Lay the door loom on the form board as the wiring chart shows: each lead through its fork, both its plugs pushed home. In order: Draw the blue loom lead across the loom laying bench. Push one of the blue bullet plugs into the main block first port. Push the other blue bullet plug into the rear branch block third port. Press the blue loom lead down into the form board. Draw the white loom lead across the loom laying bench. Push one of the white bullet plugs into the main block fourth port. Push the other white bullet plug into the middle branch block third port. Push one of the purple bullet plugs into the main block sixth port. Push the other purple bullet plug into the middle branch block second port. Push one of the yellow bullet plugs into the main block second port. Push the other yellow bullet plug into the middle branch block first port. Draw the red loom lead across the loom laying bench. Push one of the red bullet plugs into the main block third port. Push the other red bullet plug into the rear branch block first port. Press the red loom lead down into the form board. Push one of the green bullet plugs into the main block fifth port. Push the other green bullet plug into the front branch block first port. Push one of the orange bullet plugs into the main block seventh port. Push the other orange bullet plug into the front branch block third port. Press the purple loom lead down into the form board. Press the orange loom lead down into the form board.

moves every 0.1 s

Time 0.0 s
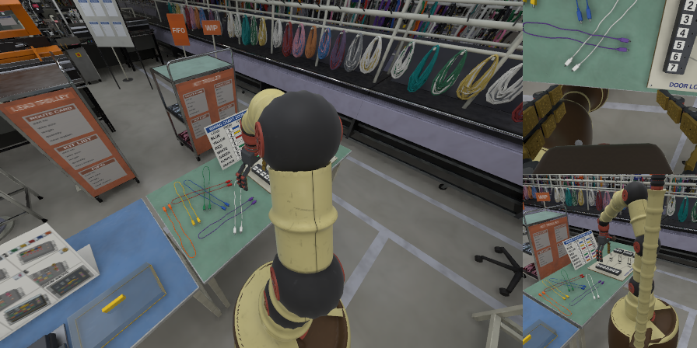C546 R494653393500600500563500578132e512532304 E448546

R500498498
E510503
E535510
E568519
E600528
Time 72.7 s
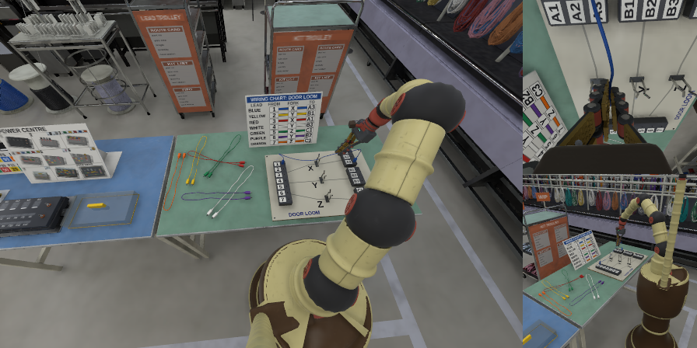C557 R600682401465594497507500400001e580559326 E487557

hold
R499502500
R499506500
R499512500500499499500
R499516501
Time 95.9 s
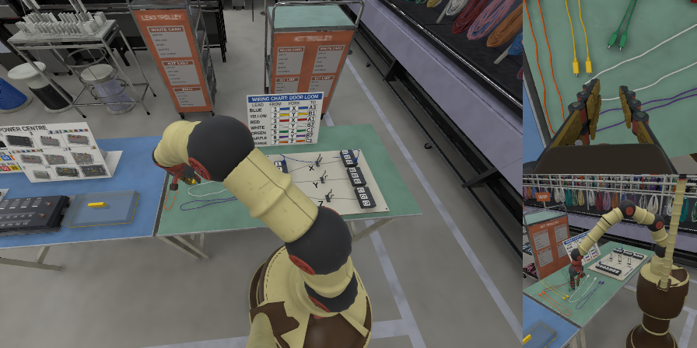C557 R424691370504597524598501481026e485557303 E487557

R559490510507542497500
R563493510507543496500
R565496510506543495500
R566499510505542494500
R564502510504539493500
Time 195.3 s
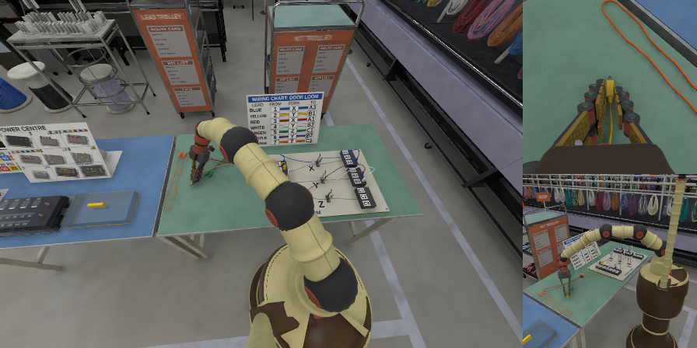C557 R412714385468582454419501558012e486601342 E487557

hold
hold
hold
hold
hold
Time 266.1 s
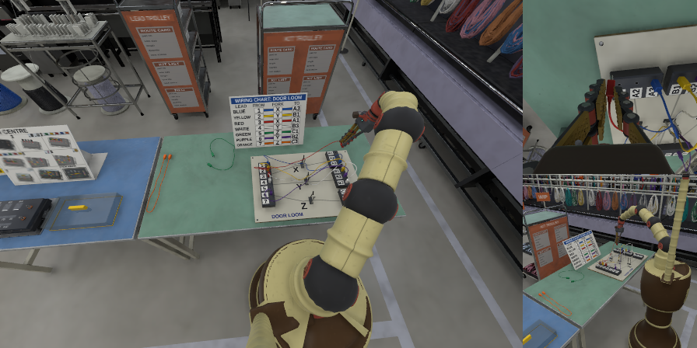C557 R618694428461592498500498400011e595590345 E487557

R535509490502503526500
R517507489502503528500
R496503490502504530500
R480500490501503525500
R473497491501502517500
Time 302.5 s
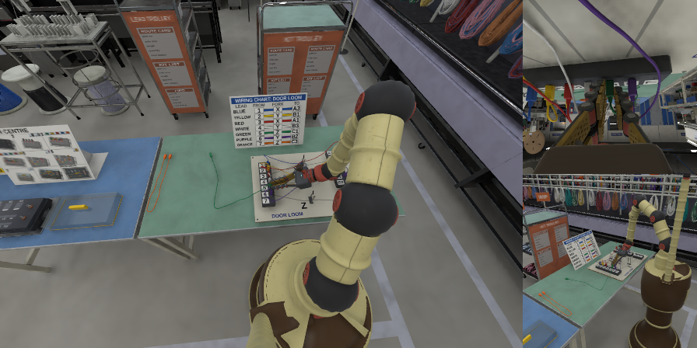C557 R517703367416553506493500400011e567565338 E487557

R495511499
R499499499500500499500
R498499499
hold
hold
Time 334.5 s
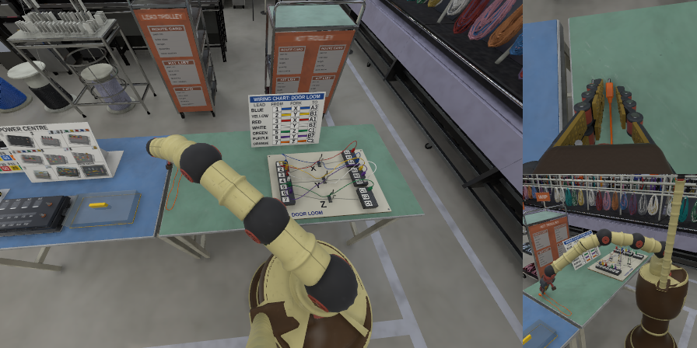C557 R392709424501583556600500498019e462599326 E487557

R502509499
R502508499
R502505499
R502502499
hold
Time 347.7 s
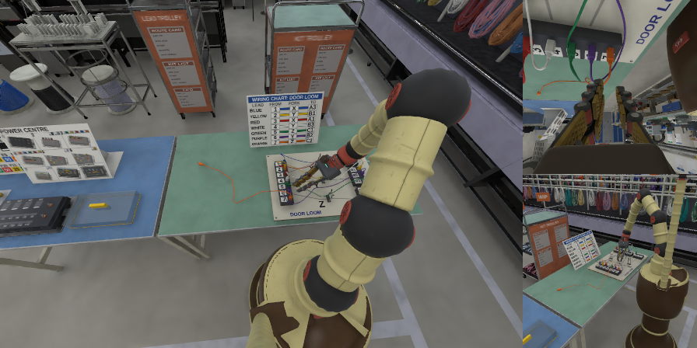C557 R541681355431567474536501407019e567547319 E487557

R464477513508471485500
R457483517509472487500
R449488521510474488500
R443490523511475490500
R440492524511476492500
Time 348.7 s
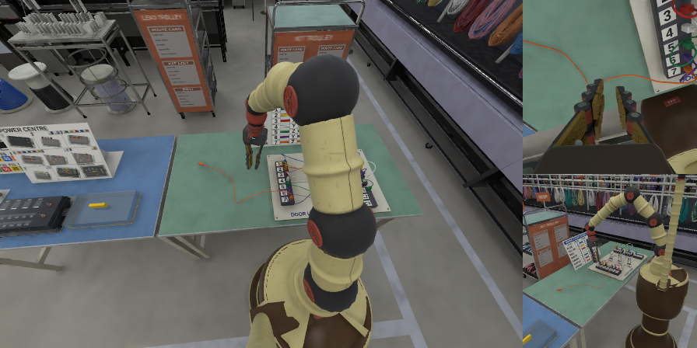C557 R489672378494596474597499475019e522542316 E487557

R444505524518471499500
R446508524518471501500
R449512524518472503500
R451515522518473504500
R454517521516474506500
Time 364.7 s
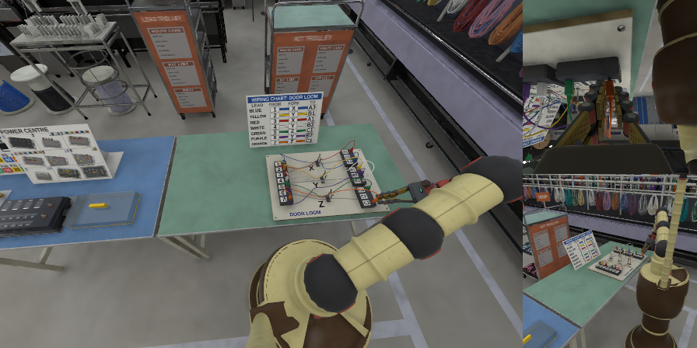C557 R640701345416553506493500400011e632590306 E487557

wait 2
R497502499
R497504499
R496506499
R496508499
R495509499
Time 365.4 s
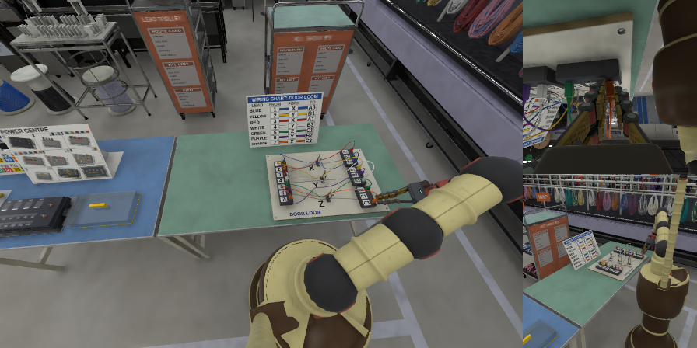C557 R640703345416553506493500400011e633591306 E487557

R495508499
R495510499
R494513499
R499498499500500499500
R498498499
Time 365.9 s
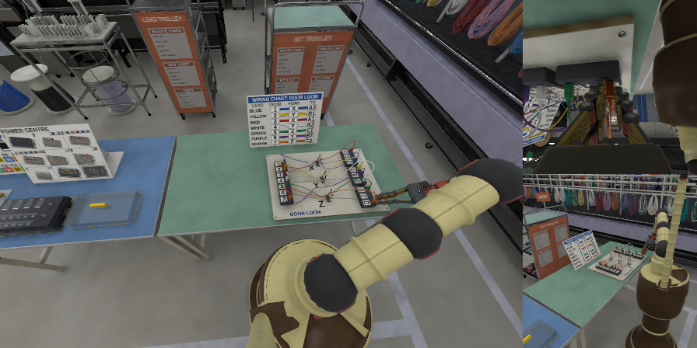C557 R641703346415552506493500400011e634593307 E487557

hold
hold
hold
hold
R498499498500500499500
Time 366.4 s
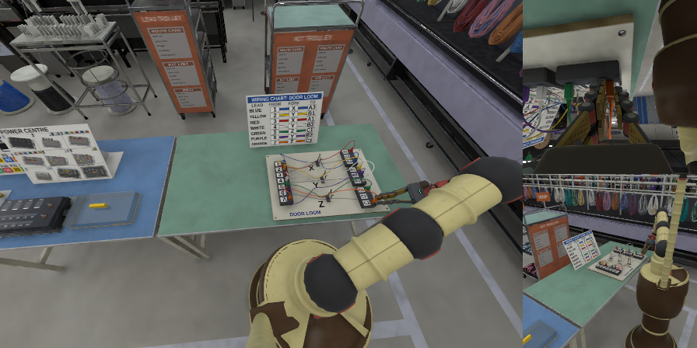C557 R640703345415553506493500400011e632591306 E487557

hold
hold
R498499499499500500510
R498499499499500500507
hold
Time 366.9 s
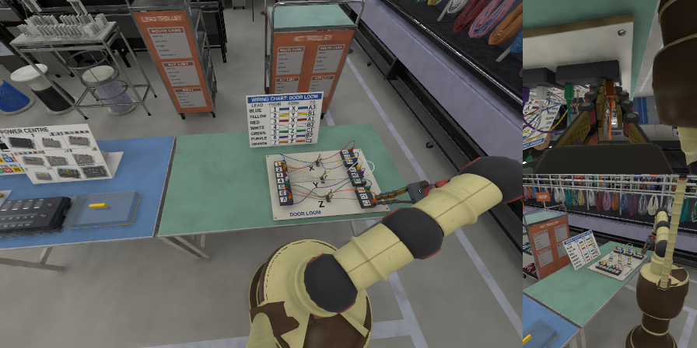C557 R640703345416554506493500400013e632591306 E487557

hold
R500498498
R506495498
R512489498
R515477499
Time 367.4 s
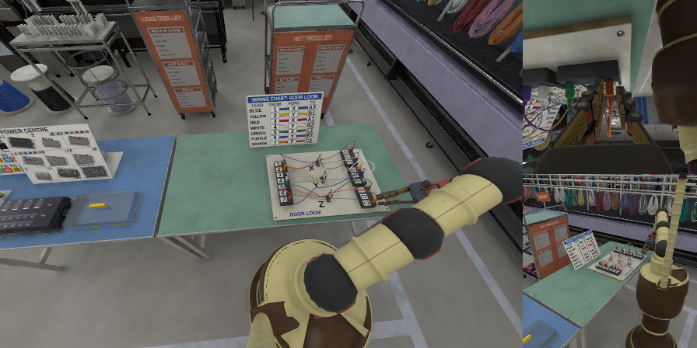C557 R641702345416554506493499400019e633591305 E487557

R511465499500500500507
R499455502
R484451505500499499500
R469453509
R460460512500499498500
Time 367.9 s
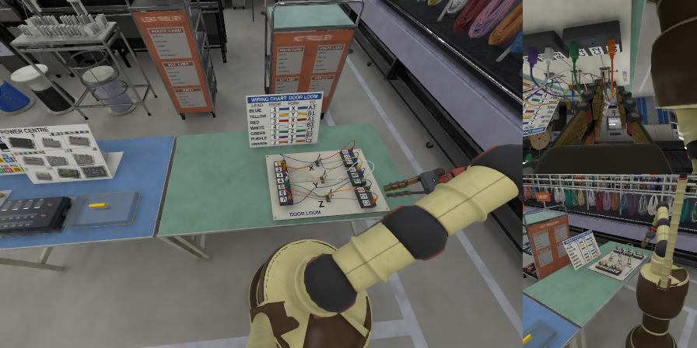C557 R639681347417555505494500400021e625576304 E487557

R450476515500498498500
R444490517500498498500
R442500517500498499500
R445502517500498498500
R447504516500498498500
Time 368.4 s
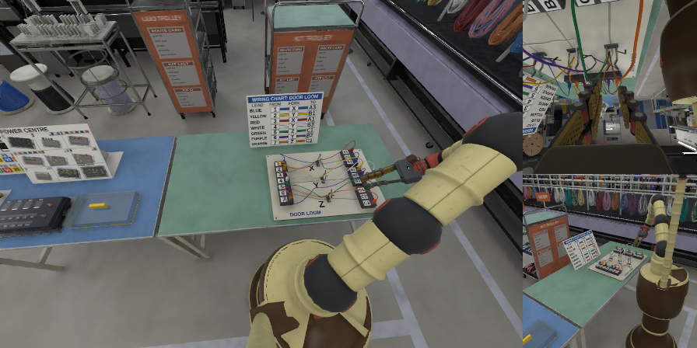C557 R613676356419558502497499400026e609561309 E487557

R448505516500498498500
R450507515500499498500
R454507514501499498500
R465505510501499498500
R477503506
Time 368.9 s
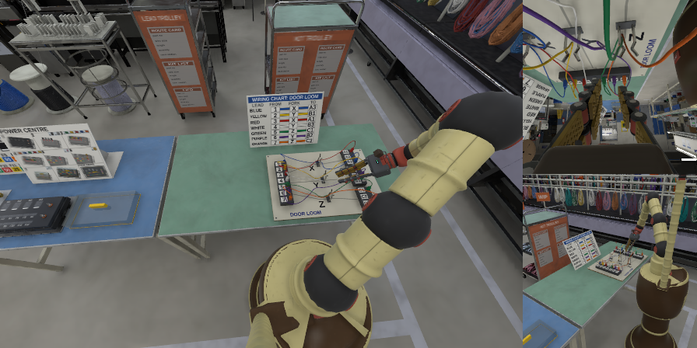C557 R590679364421561500500499400026e598556315 E487557

R489501502
hold
hold
hold
hold
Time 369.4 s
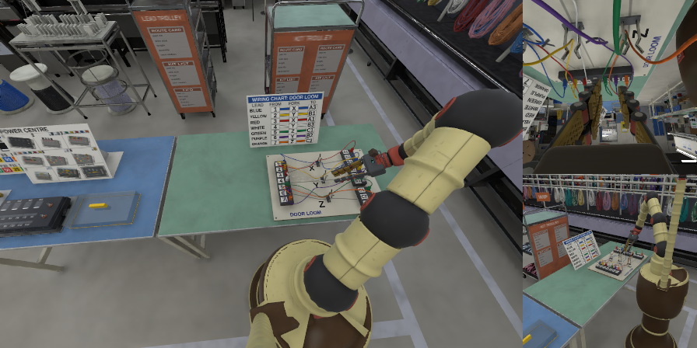C557 R587680365421562500500499400026e596556316 E487557

hold
hold
R499499500
hold
hold
hold
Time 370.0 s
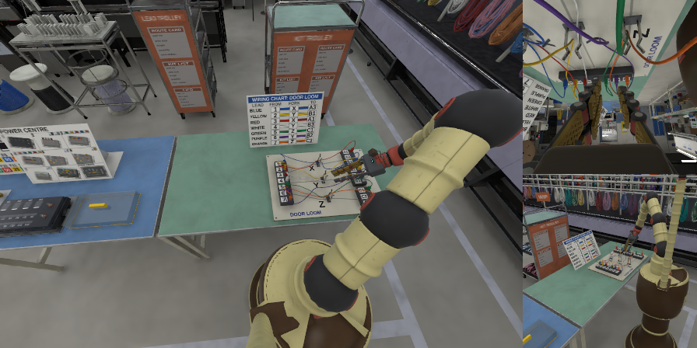C557 R587680365421562500500499400026e596556316 E487557

R502498498500498492494
R504499498501497482500
R506500499502495468500
R507502498503493457500
R509502499504493452500
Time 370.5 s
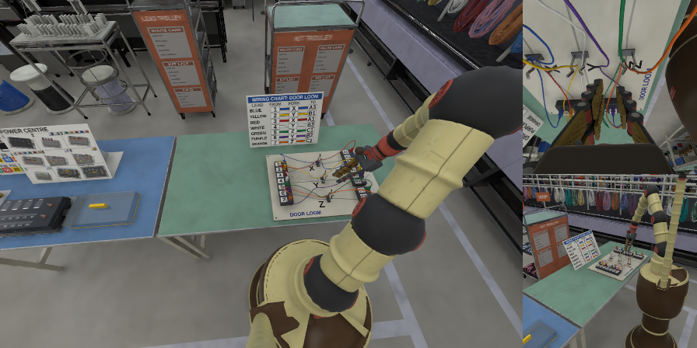C557 R590682364459591497508500400020e581543310 E487557

R509504500505494452500
R508511501505496459500
R506519502504498468500
R503524502503499479500
R500524502503499488500
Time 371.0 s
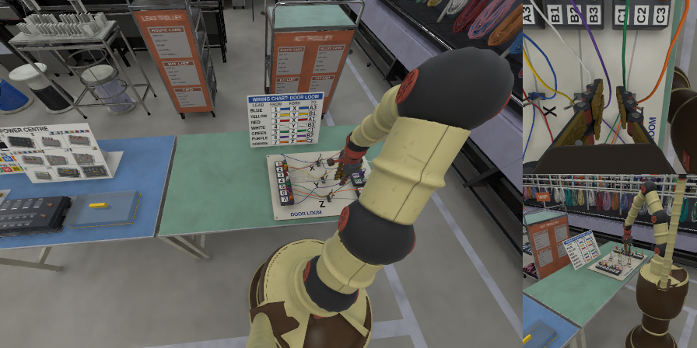C557 R594691366514599501512500401020e563536308 E487557

R499519499502499494500
R499513497
R499505498
R499501499
R499499499
hold
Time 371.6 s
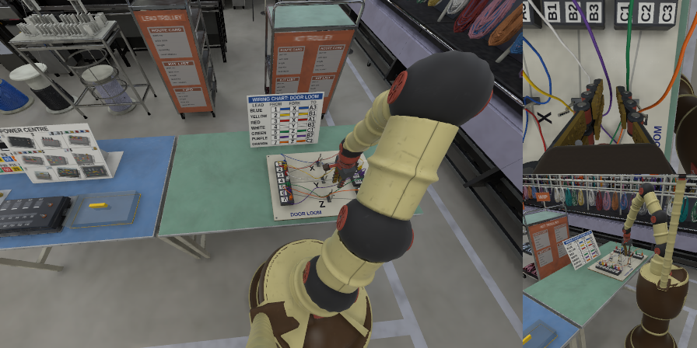C557 R594696365517598503513500401020e562539312 E487557

R499499499500500500480e501500506
hold
R500498499
hold
hold
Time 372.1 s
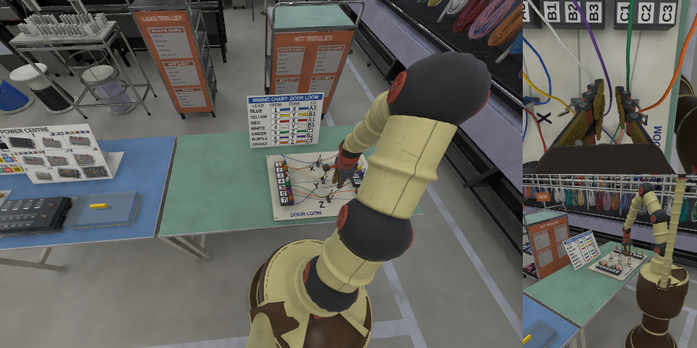C557 R594697365517598502513500401014e563539312 E487557

hold
hold
hold
hold
hold
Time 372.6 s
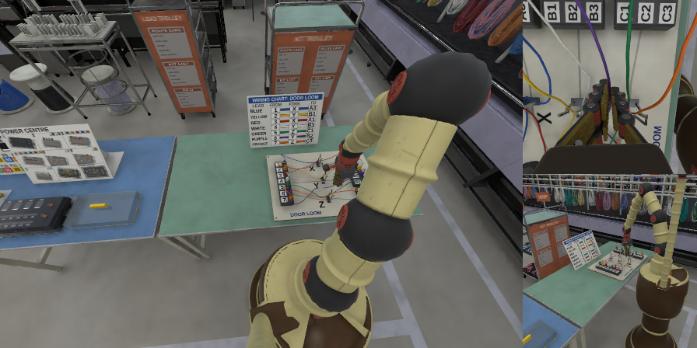C557 R594697365517598502513500401002e563539312 E487557

hold
hold
R499496499499500503500
R499492501498499507500
R500488505498498513500
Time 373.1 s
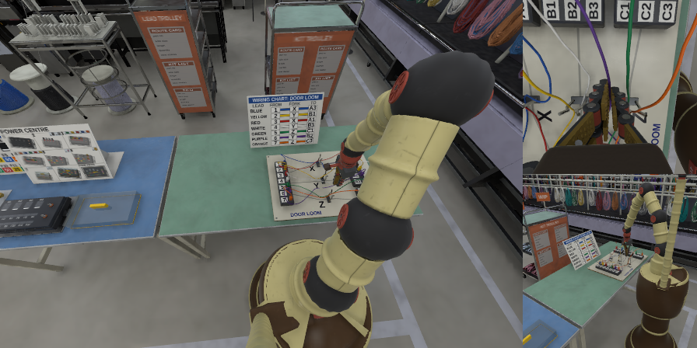C557 R594696366513599501513499401002e564539312 E487557

R500486510497496518500
R499488515497495520500
R498491520497494518500
R498494522498494514500
R498496521498494509500
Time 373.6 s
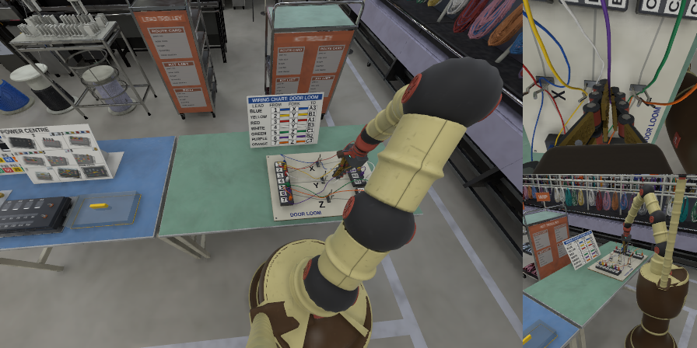C557 R593691374484599496522499402002e572543316 E487557

R498498519499496504500
R498499517500497501500
R498500512501498500500
R498500506501498500500
R499499502
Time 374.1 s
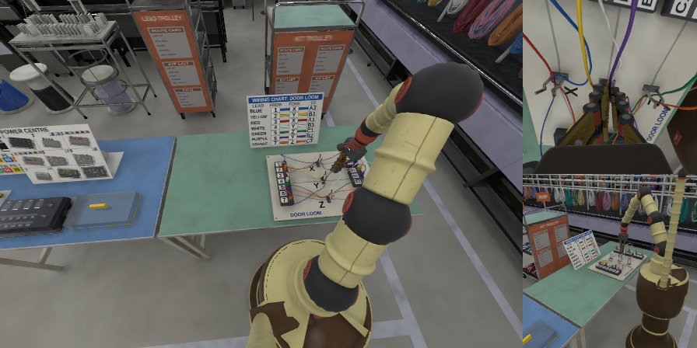C557 R593692382480598494528500404002e574547321 E487557

hold
hold
hold
R500498499500506500500
R500497500500513501500
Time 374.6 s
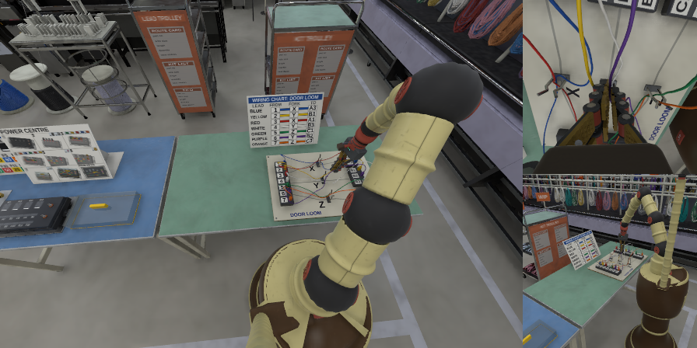C557 R593691382480598495523500403002e574548321 E487557

R501496501500523502500
R502495501500529503500
R502496501500526502500
R501497500500518501500
R499497500500509501500
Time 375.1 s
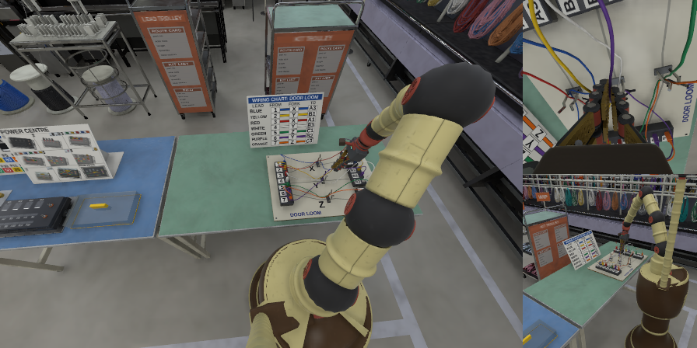C557 R594690384476597503484499401002e576546319 E487557

hold
hold
hold
R500501498
R500503497
R500508495501501499500
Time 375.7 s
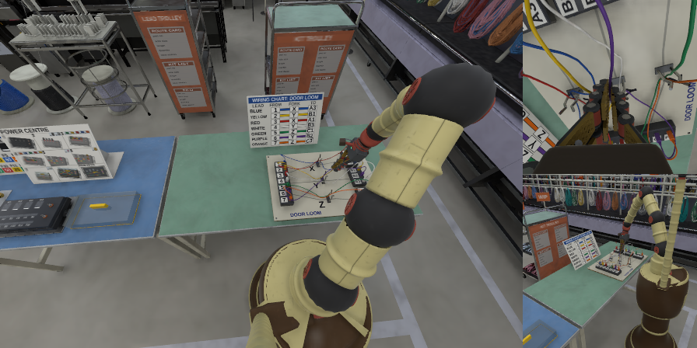C557 R594691383476597504483499401002e576547319 E487557

R500511495
R499514495
R499515496
R500516496500499498500
R501516496500500497500
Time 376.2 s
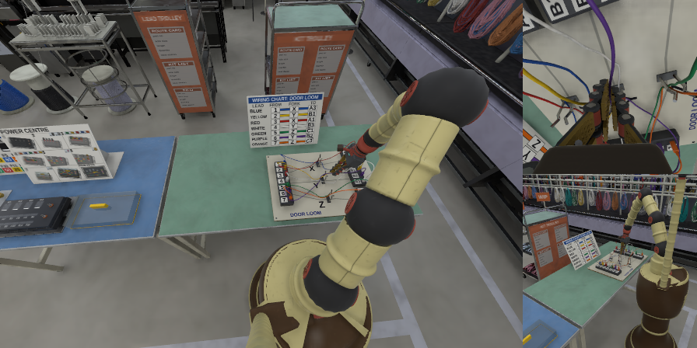C557 R594699382477597504483500402002e578550321 E487557

R500515496499500495500
R501515494499500493500
R504513492499500491500
R507511490499500490500
R511507490499498491500
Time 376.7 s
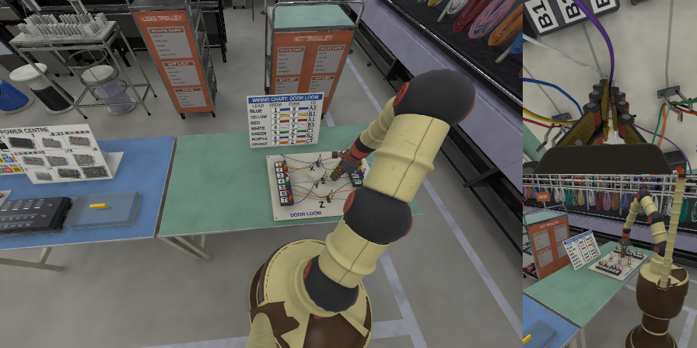C557 R596707379487599502482500402002e577552324 E487557

R514503492499497493500
R516500492499497495500
R516499493499497495500
R515498493500497496500
R513497495500498497500
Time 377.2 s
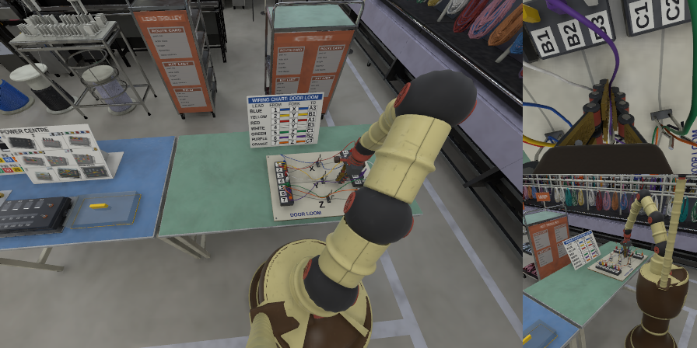C557 R604708375498600501488500401002e578552323 E487557

R510496496500499498500
R507497497
R503497498500499499500
hold
hold
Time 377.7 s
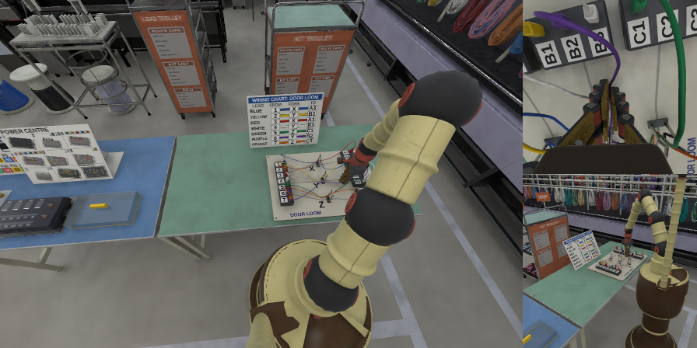C557 R608708374500600500490500401002e578551323 E487557

hold
R501498499
R502497498
R504496498
R506495498
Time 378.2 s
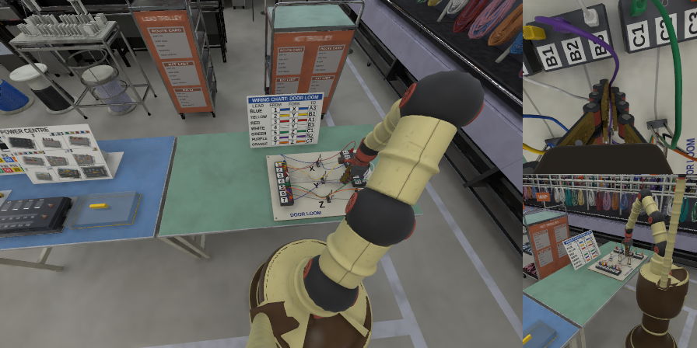C557 R609707374500600500490501401002e579551322 E487557

R507495498
R507495498499500500500
R505496498
R504497499
hold
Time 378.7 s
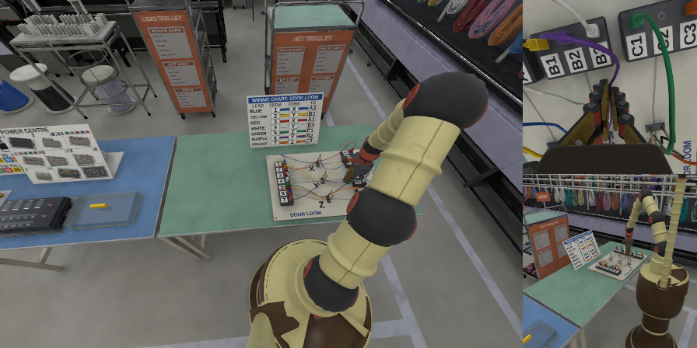C557 R612706374500600499490499401002e580551322 E487557

hold
hold
hold
R499498499500500500528
hold
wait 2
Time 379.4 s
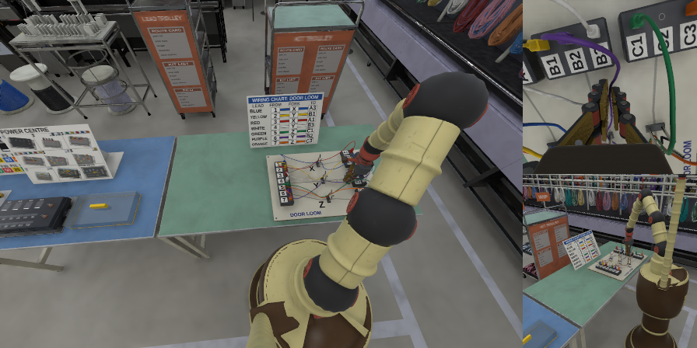C557 R612706374500600499490499401006e580551322 E487557

hold
hold
hold
hold
R499497498
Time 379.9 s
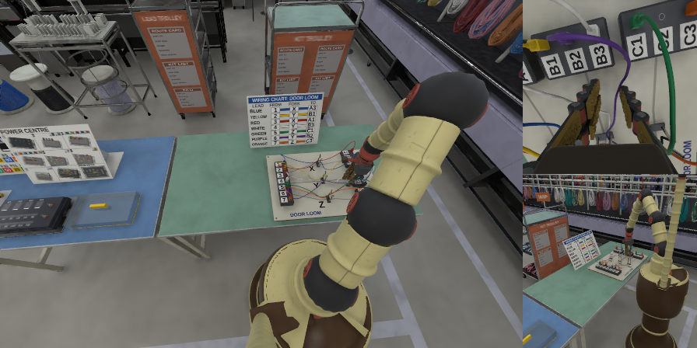C557 R612706374500600499490499401030e580551322 E487557

R499491498
R497482498
R494470499
R489461498500500500496
R484458497
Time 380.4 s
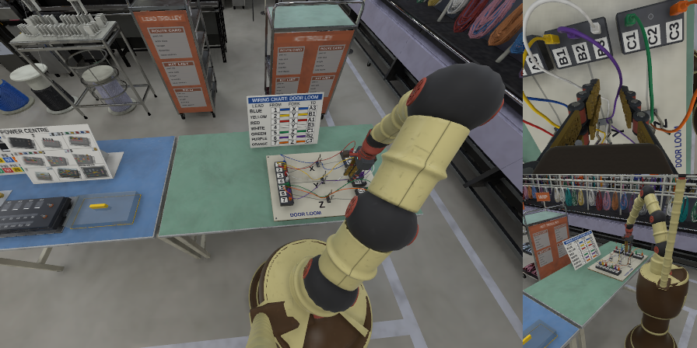C557 R609693373500600500490500401030e576545316 E487557

R479460496
R475462497
R473465495500499501500
R480474485502496505500
R489483472504493510500
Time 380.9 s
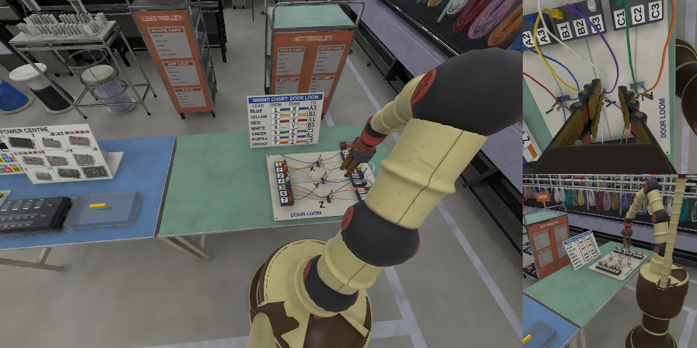C557 R599677369497600502493502400026e566535304 E487557

R500492461506490514500
R505496458506489516500
R506499466505490513500
R504499478503493509500
R500500489501497505500
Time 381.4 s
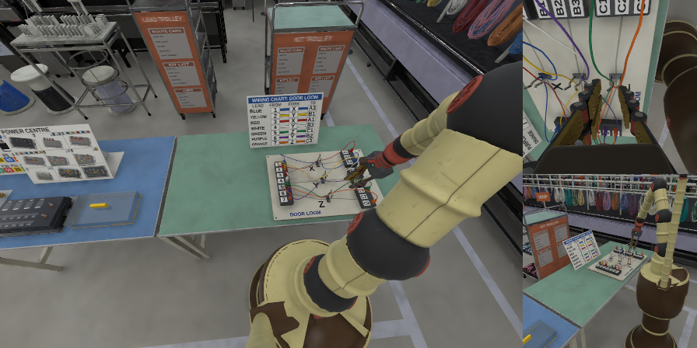C557 R599676355475597509507511401026e570532294 E487557

R498499496500499502500
hold
hold
hold
hold
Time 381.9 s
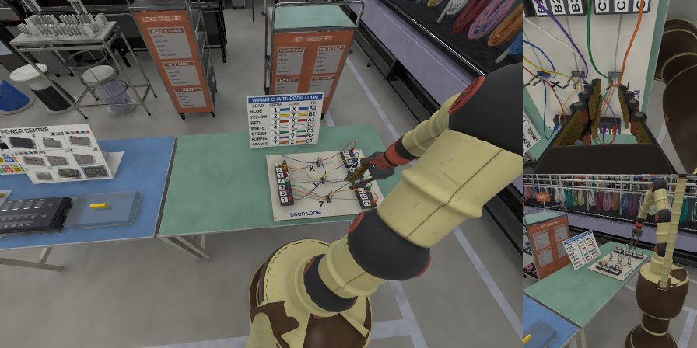C557 R599676354475596509507511401026e571532294 E487557

R501498498
hold
R500499498
R499499498
hold
hold
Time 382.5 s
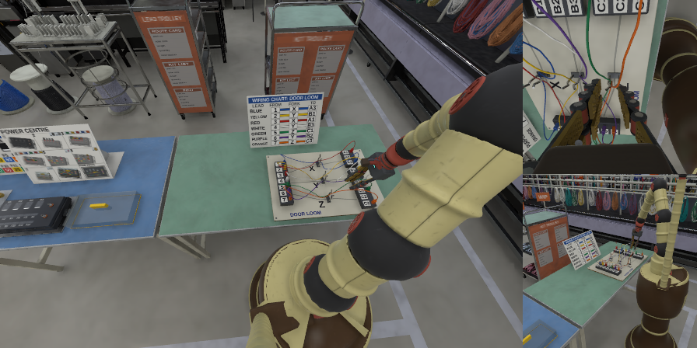C557 R600676354475596509507511401026e572532294 E487557

R496499498499504495496
R493501496497507489500
R489505495495511484500
R487508495493513481500
R489512496493514480500
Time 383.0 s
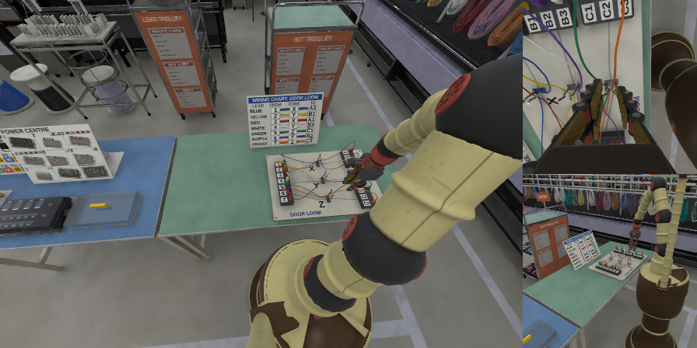C557 R596679353495600503495503400022e564530293 E487557

R493517498495513480500
R497521498496511482500
R499521498497508486500
R500518499499505490500
R500512499500503494500
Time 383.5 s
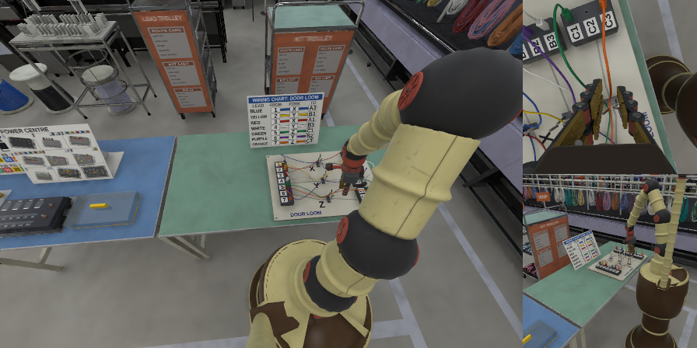C557 R595688352521598495479499402022e559534302 E487557

R500507498500502496500
hold
hold
hold
R499499499
R499499499500500500478
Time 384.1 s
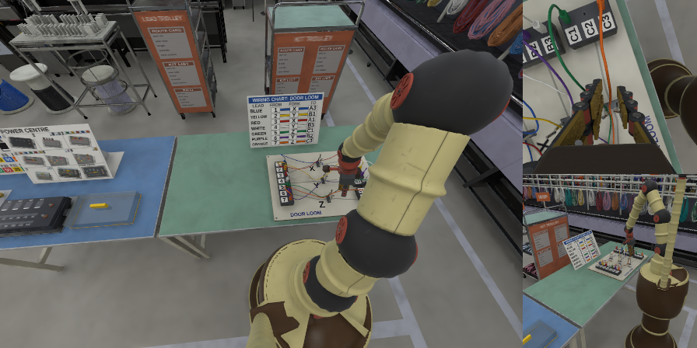C557 R595691352526596494476500403022e559535304 E487557

hold
hold
hold
hold
hold
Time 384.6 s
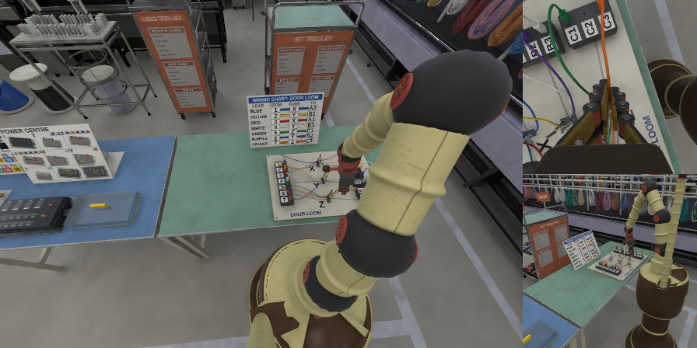C557 R595691352526596494476500403002e559535304 E487557

hold
hold
hold
hold
hold
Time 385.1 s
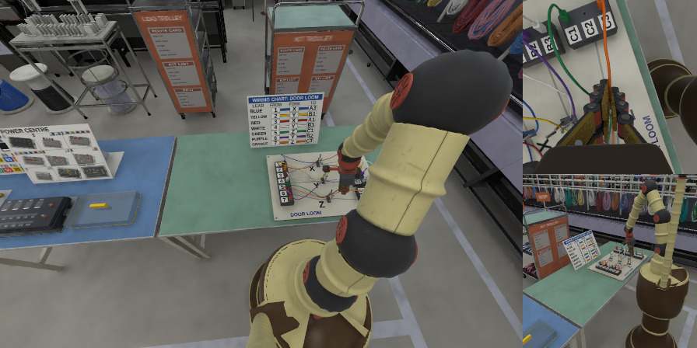C557 R595691352526596494476500403001e559535304 E487557

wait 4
R499498499
hold
hold
R500499499
R501501498500500502500
R502505497501500505500
R506509497502500509500
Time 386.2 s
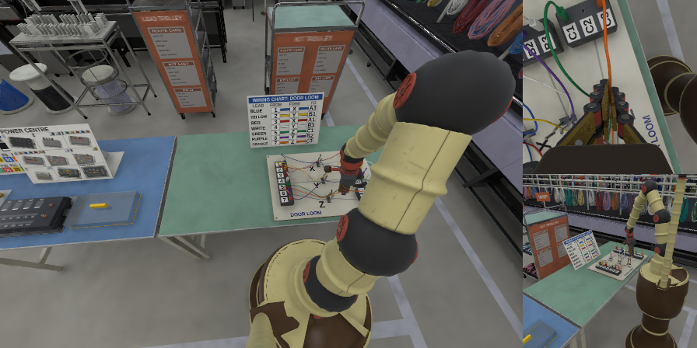C557 R596693352521598495476500403001e560536305 E487557

R509513496503499511500
R512514497503499511500
R513515496502498509500
R513514496502498507500
R513514495502498506500
